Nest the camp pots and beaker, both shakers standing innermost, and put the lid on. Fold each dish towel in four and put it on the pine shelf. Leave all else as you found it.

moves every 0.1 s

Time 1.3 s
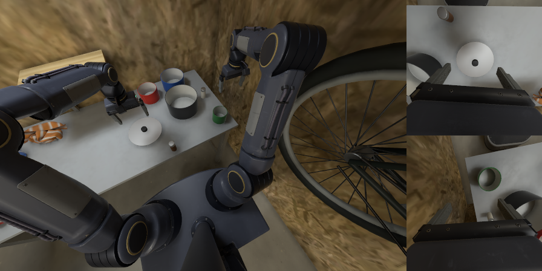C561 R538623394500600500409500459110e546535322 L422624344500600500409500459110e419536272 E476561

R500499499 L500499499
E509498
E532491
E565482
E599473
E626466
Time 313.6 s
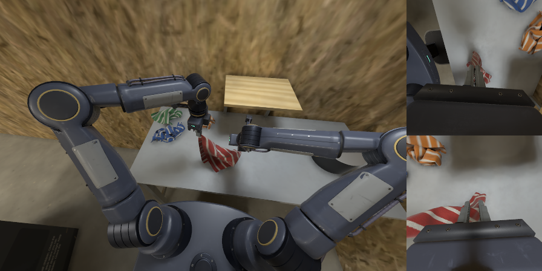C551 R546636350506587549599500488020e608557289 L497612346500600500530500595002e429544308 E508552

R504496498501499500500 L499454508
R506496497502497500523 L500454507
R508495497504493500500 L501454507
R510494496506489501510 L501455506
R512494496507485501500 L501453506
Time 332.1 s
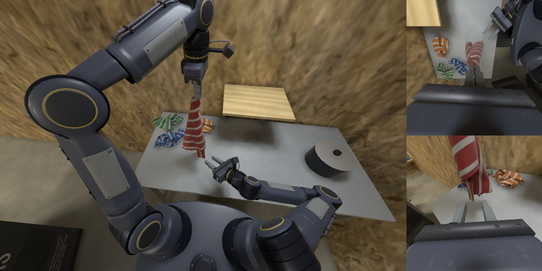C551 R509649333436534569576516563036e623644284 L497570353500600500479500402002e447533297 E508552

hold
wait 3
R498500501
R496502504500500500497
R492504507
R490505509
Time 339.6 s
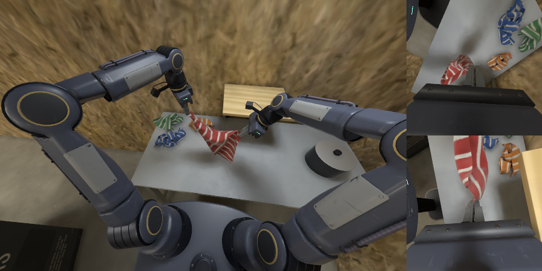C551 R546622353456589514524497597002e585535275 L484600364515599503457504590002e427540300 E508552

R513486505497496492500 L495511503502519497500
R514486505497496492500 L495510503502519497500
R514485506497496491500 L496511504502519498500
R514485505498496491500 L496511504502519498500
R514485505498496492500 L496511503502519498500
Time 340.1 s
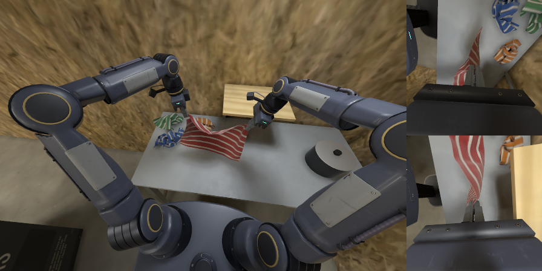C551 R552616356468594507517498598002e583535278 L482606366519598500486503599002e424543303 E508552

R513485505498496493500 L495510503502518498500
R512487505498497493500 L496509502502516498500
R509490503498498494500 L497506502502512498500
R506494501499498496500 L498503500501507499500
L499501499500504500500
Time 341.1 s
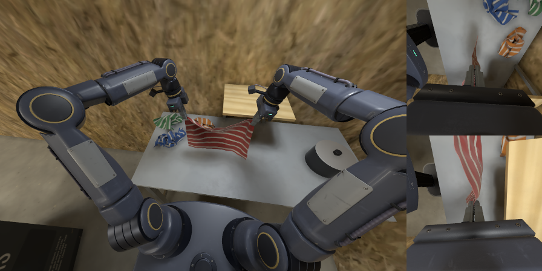C551 R558610358478598503512500599002e581535280 L480610368522598497512500599002e421546306 E508552

L501499498
hold
hold
hold
hold
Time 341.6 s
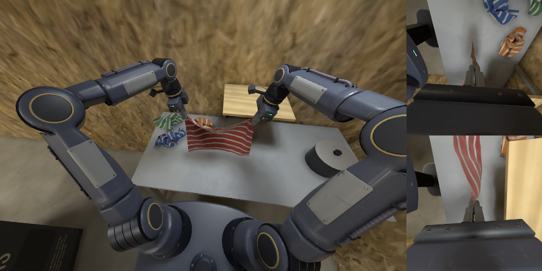C551 R558610358478598503512500599002e581535280 L480610368522598497512500599002e421546306 E508552

hold
hold
hold
hold
hold
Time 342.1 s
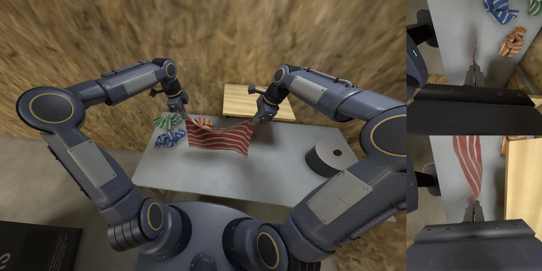C551 R558610358478598503512500599002e581535280 L480610368522598497512500599002e421546306 E508552

hold
hold
hold
hold
hold
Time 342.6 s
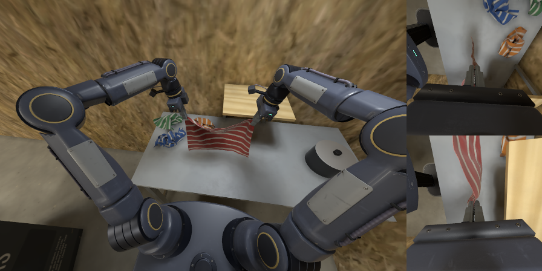C551 R558610358478598503512500599002e581535280 L480610368522598497512500599002e421546306 E508552

hold
hold
hold
hold
hold
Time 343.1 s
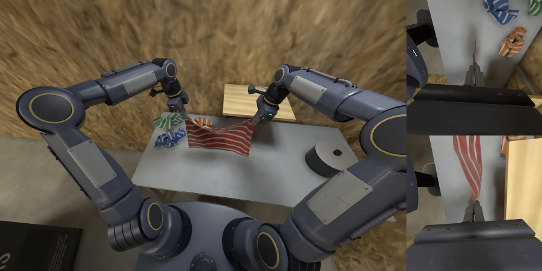C551 R558610358478598503512500599002e581535280 L480610368522598497512500599002e421546306 E508552

hold
hold
hold
hold
hold
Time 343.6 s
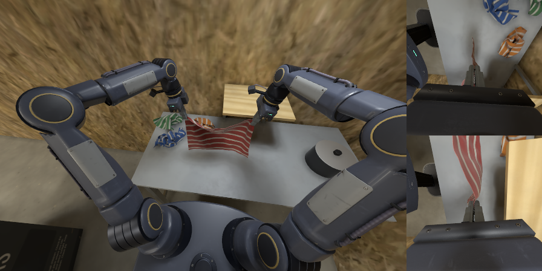C551 R558610358478598503512500599002e581535280 L480610368522598497512500599002e421546306 E508552

hold
hold
hold
hold
hold
R501500499 L499500499
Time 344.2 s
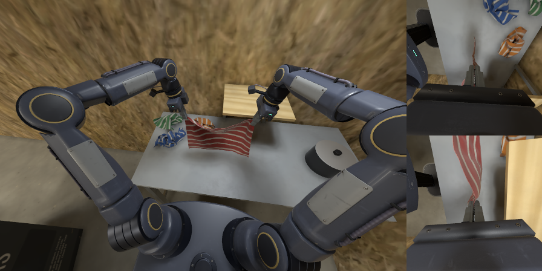C551 R558610358478598503512500599002e581535280 L480610368522598497512500599002e421546306 E508552

R502501498 L498501499
R503501498 L497501499
R503501498 L497501499
R503501498500500501500 L497501499
R503501498 L497501500e496504502
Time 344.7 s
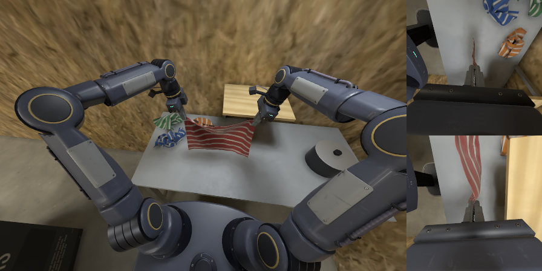C551 R559611358478598503512500599002e581535280 L479611368522598497512500599002e421546305 E508552

R503501499 L497501500
R503501499 L497501500
R503501498500501500500 L497501499
R503501498 L497501499
R503500498 L497501499
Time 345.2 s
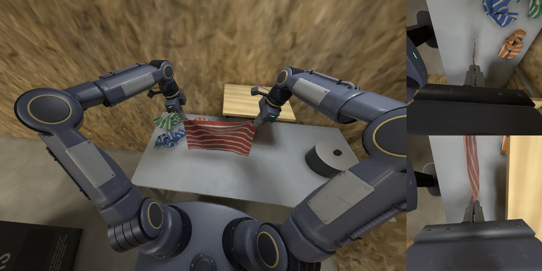C551 R561611358478597503513500599002e582536280 L477612368522598497512500599002e419547306 E508552

R502501498 L497501499500501499500
R502501498 L497501499
R503501498 L497500499
R503501498 L498500499
R503501498 L499500499
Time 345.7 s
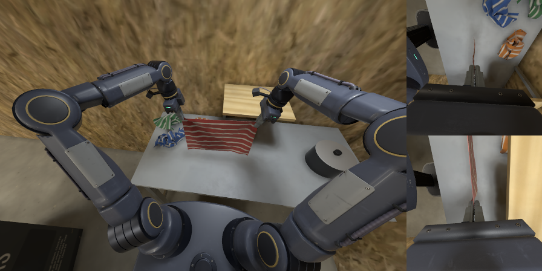C551 R562612357478597503513500599002e582536280 L476612368523597497513500599002e419547305 E508552

R502501498499500500500
R502500499
R500499499500500500500
hold
hold
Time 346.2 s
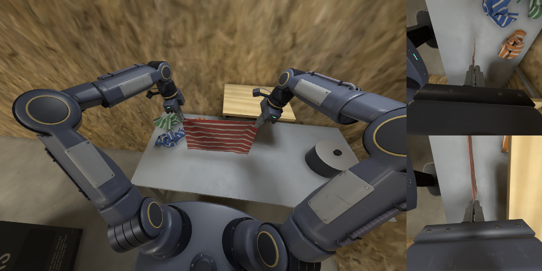C551 R562613357478597503513500599002e582536280 L476613368523597497513500599002e419547305 E508552

hold
hold
hold
hold
hold
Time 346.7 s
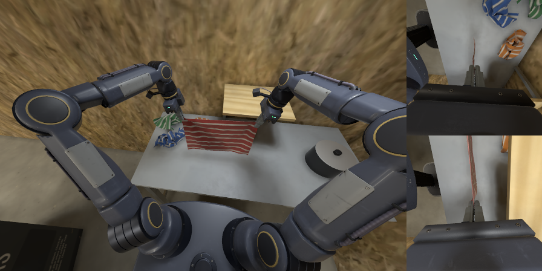C551 R562613357478597503513500599002e582536280 L476613368523597497513500599002e419547305 E508552

hold
hold
hold
hold
R501501500 L500501500
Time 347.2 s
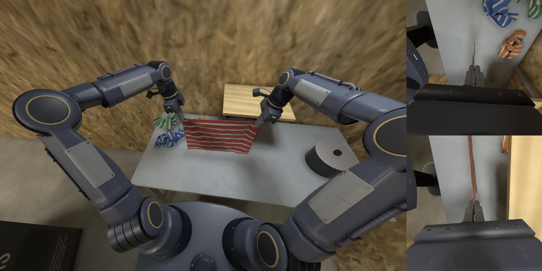C551 R562613357478597503513500599002e582536280 L476613368523597497513500599002e419547305 E508552

R501503502 L501503502
R501506506 L501506506
R501509510 L501509509
R502512512 L502512512
R502514512 L502513512
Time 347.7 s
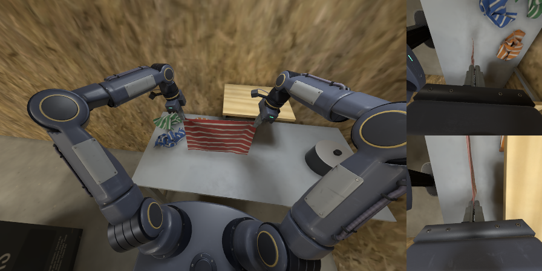C551 R563617362478597502513501599002e582538284 L477617373523597497513500599002e419550309 E508552

R502514510 L501514509
R501514505501499500500 L501514505
R499515497 L500515497501500500500
R498516489502500500500 L499516489502500500500
R498517483 L497517483
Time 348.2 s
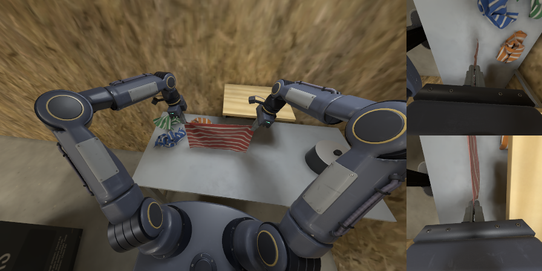C551 R563625362477597503512499599002e583540287 L477625373523597498513499599002e419552311 E508552

R498518480502500499500 L497518480502500500500
R498518479502500499500 L497518480502500500500
R498518479 L497519479502500500500
R498517479502500500500 L497517479502500500500
R498518479 L497517479
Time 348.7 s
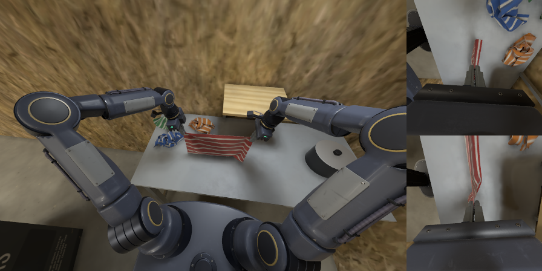C551 R562634353478597507513496599002e584537282 L475634364523597501513496599002e416550306 E508552

R498518479502500500500 L497517479502500500500
R497518480 L497519479
R497517480502500500500 L497518480502500500500
R497518479 L497518480
R498518479502499500500 L497518479502500499500
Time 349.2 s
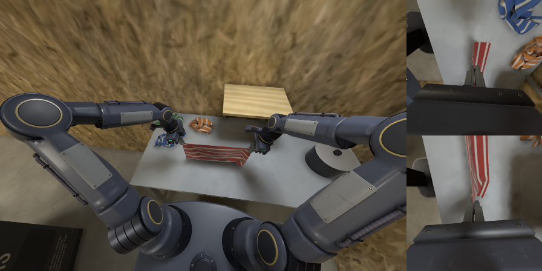C551 R560644343478597510513493599002e585536278 L474644354523597504512493599002e414548302 E508552

R498518480502499499500 L498517479
R498517480502500499500 L498516480502500500500
R497516480502500500500 L497516481e497500498
R498515480502500500500 L497516480502500500500
R498515480 L497516480
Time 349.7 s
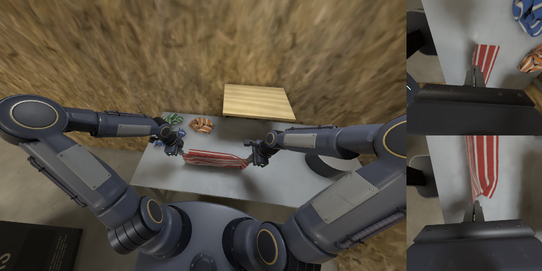C551 R559654332479597513512489599002e585536277 L473654343524597507512490599002e413547299 E508552

R497515481502500500500 L497515480502500500500
R497516480 L498516481502500500500
R498516480502500500500 L498516481502500500500
R498516480 L497516480502500500500
R498515481502500499500 L497515480502500500500
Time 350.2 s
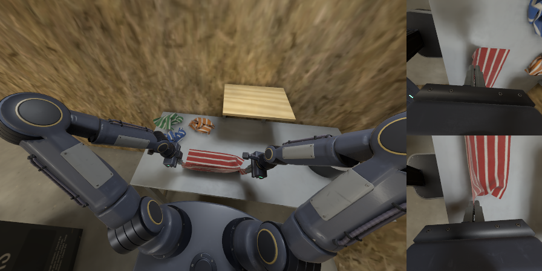C551 R558662323479597516512487598002e585536279 L472662333524597510512486598002e415546300 E508552

R498516480 L497515480
R497515480502500500500 L497515481502500500500
R498515481502500500500 L497515482502500500500
R498514482 L498514482
R498513484 L498513484501500500500e510502511
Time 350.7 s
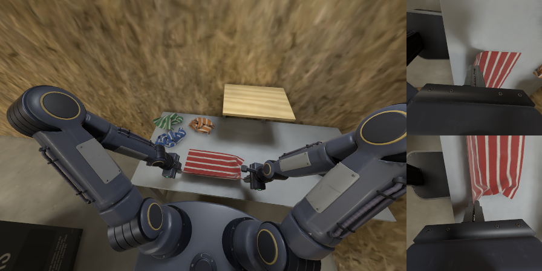C551 R557669314480596518513484598002e585539284 L470669325524596513512484598002e421544303 E508552

R498510487501500500500 L498510486
R499506491 L499506490501500500500
R500503494 L499503495
hold
hold
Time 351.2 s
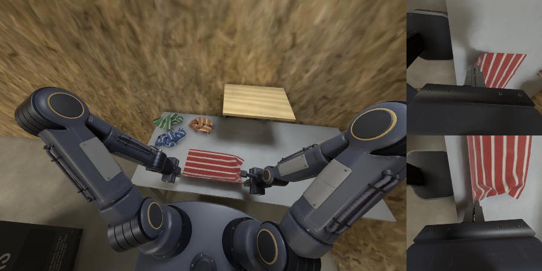C551 R556673310480596519513483598002e585541288 L470673321524596513512483598002e420547306 E508552

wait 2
R500499498500500499500 L500499498
R499499497 L500499497
R499500494498500498500 L499500494498500500500
R499500491496500497500 L499500491497500501500
R499500488495500495500 L499500490496500501500
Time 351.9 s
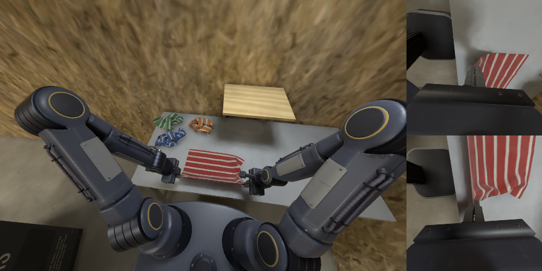C551 R556673309482597516512486598002e581539289 L470673319524596511512485598002e421546306 E508552

R499499487495500495500 L498500489496501501500
R499499487495500495500 L498500489495501500500
R500499488495501495500 L499500489495500500500
R499500487495501495500 L499500489496500501500
R499500488495500495500 L498500488496500501500
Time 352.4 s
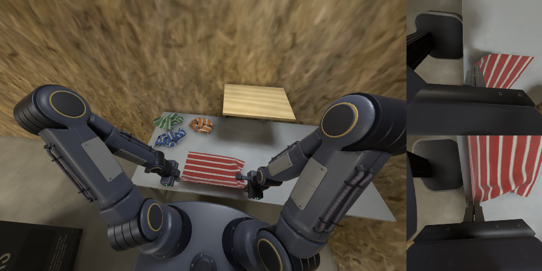C551 R556673303491599508512493599002e568537290 L469673314523597504513493599002e423545305 E508552

R499500488495500496500 L499499489496500501500
R500499489496500496500 L499499490496500500500
R500499492497500497500 L500500493497500500500
R500499494498500498500 L499500495498500500500
L500500497
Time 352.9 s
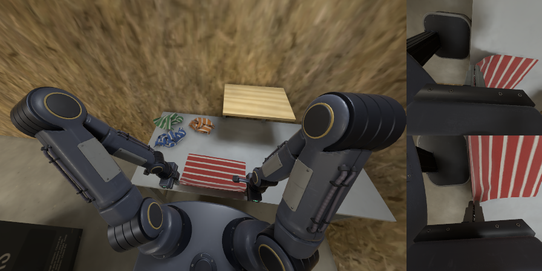C551 R555672298497600501512499599002e560536290 L469673311523597498513499599002e420546305 E508552

hold
hold
hold
hold
R501499502 L501498503
R501498505500501501500 L502497507500501501500
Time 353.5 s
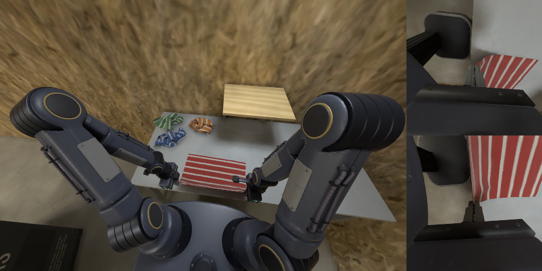C551 R556672298497600501512499599002e560536290 L469673311523597498513499599002e420546305 E508552

R503495510 L504495515
R504493515500502501500 L506493522500502501500
R505492520500502502500 L507491527500502502500
R505491522500502502500e517499494 L507491530500502502500
R506492522499502502500e515500496 L507491530499502502500
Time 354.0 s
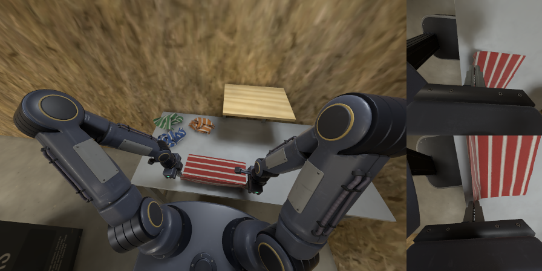C551 R557669307494600501515500599002e566535287 L471669322520598497516500599002e418548306 E508552

R506494522499502502500e511502500 L507493529499502501500
R505497522498502502500e508505507 L506497527497501501500
R505500522496501501500e506508513 L505501525495501501500
R504503523495500501500 L505503524493500502500
R504505523495500501500 L504504523493500502500
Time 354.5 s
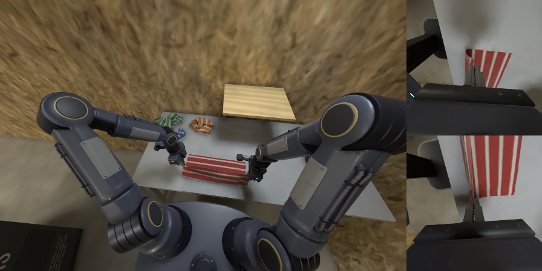C551 R560668317492600497518505598002e570538291 L474668335518598491518506598002e417556313 E508552

R505506522495500501500 L505505522493500502500
R505507520494500501500 L504507521493500501500
R504509519494500501500 L504509519492500501500
R503511518495500501500 L503512518492500502500
R503514517495500501500 L503514517493500502500
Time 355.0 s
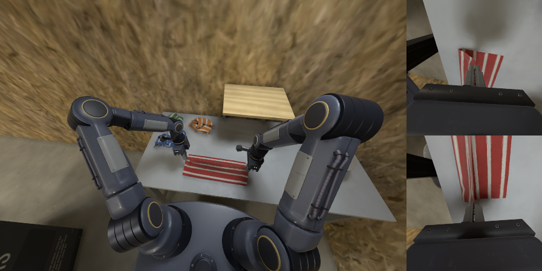C551 R562673329490599486517516597002e570546301 L476673347515596476517522596002e419567324 E508552

R504515516495500501500 L503515516493500502500
R503515516495500501500 L503515516493500502500
R503515515495500501500 L503515515493500501500
R503515513495500501500 L503514513494500501500
R503514510496500501500 L502514510495500501500
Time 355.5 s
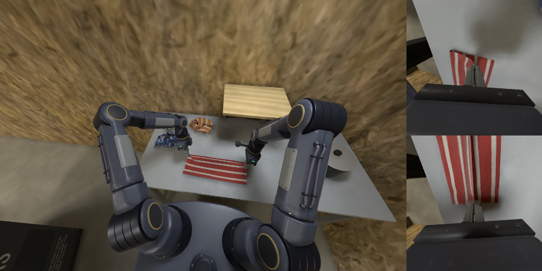C551 R563681338489597476517525595002e571556311 L477681355513592464517534592002e424579333 E508552

R502514508497500501500 L502514508496500501500
R501514507498500501500 L501514507496500501500
R501514506498500500500 L501513507497500501500
R501512505498500500500 L501512506497500501500
R501509504498500500500 L501509504
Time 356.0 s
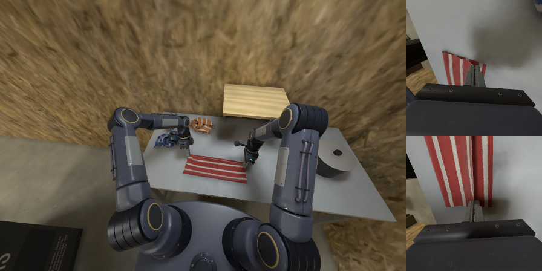C551 R564688342488595472517530594002e571565317 L478688360511590457516541590002e429588338 E508552

R501505503 L501506502498500500500
hold
R500500499
hold
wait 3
R501499500500500500510 L500499500500500500510
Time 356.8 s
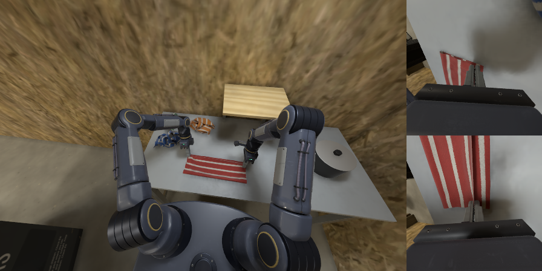C551 R564690342488595471517531594002e571567319 L478689360511589456516542589002e430591339 E508552

R501499501500500500507 L500499500500500500507
R501499501500500500514 L501499501500500500514
R500499501 L501499501
R500498502500500500508 L501498502500500500509
R501497504 L501496504
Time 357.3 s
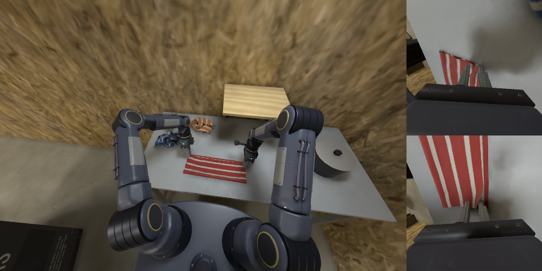C551 R564689344488595471517531594020e571567319 L478689361511589456516542589020e430591339 E508552

R501495506500500500503 L501495506500500500503
R502493507 L501493507
R501490507 L502490506
R501485506 L501485506
R501481505 L501482504
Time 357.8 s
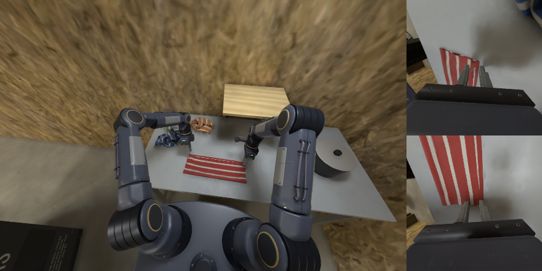C551 R565685347488595471517531594023e570566318 L479685365512589455516543589023e431590339 E508552

R499479504501499500500 L498479503501500500500
R496480502501497500503 L494478500502500500505
R488484500503492500500 L485478495505499499500
R482488499504489500506 L475481490508499498509
R475492498506486501500 L466482486510498498500
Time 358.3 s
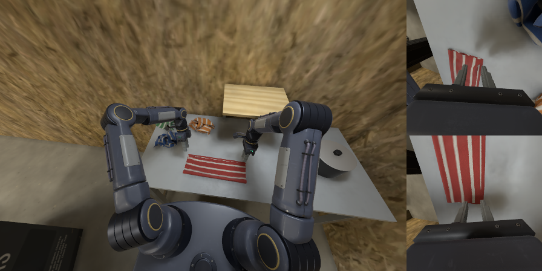C551 R561677348490596473508528596029e568559314 L474675364513591462516536592032e425580334 E508552

R473493498506484501500 L462483484511498497504e463470467
R473495498506483500500 L462483484511499497500e464472464
R472495498507483500504 L461483484512499497504
R471495498507483500500e488492494 L461482483512498497500
R472494497507483500500e488493494 L461483483512498497504
